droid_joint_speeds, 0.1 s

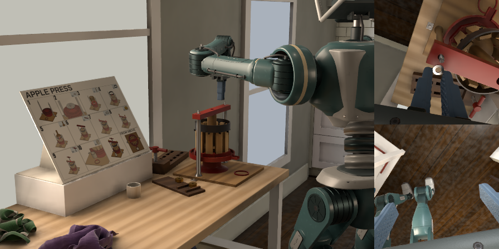R joints 130 68 -122 122 -75 87 -131, 370 -295 275, 1 1 -100, 0 -100 -1, 110. L joints 95 36 -85 77 -90 99 -91, 552 224 277, 2 3 -100, -75 66 0, 13. Torso joints 422. Base. Camera -1296 1006 601, 92 -32 -21, -33 -94 0

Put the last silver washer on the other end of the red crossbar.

[0.00, 0.00, 0.00, 0.00, 0.00, 0.00, 0.00, 0.00, -0.02, 0.03, 0.00, 0.11, 0.00, -0.01, 0.08, 0.90, 0.000, 0.000, 0.000, 0.00]
